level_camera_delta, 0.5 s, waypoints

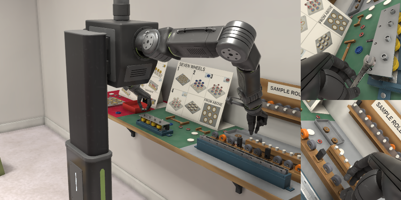R 396 489 1332, 0 100 0, 60 0 80, 16, tips 12 25 104, 20 54 105, 5 54 106, -8 33 55, -18 33 50. L -30 571 1891, 0 100 0, -100 0 9, 6, tips 13 -31 103, 20 -49 104, 6 -49 105, -8 -35 47, -18 -32 46. Base. Camera 640, 0 27 96, 100 -1 0

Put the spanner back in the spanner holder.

R500500500500500500501t500500500i500500500m500500500r500500500l500500500 L503498500504500481494t501487496i499504499m499507497r500501500l501500500 B500500500
